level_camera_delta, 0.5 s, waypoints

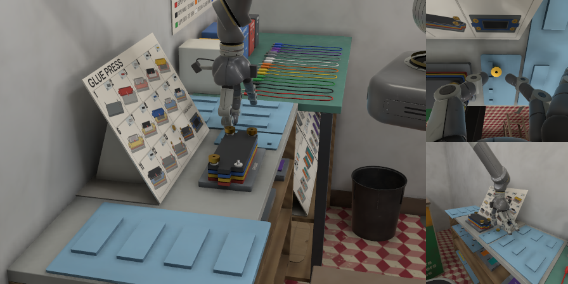R 42 560 1449, 0 100 0, 28 0 96, 33, tips 0 -29 175, 30 125 157, 0 27 178, -30 124 157. Base. Camera 616, 0 39 92, 100 1 0

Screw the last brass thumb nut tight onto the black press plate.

R500527498500501500501t500500500i500500500m500500500r500499501 B500500500
